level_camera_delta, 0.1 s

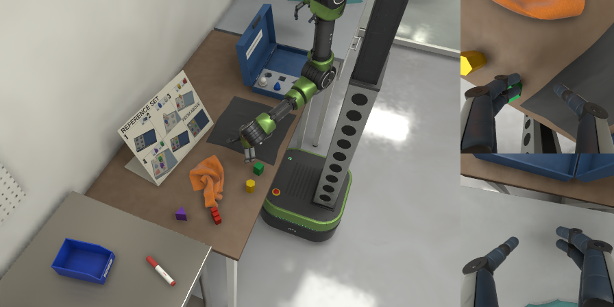R 399 1221 1918, -24 97 -5, -96 -23 16, 60, tips 0 -39 145, 12 38 146, -12 38 146. L 58 1279 1013, 0 100 6, -25 -6 97, 53, tips 0 36 146, 12 -35 147, -12 -35 147. Base. Camera 1363, -1 78 62, 100 1 0

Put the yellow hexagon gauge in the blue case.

R500500500500500500501t500500500i500500500m500500500 L504495461497466497501t500500500i500500500m500500500 B500500500
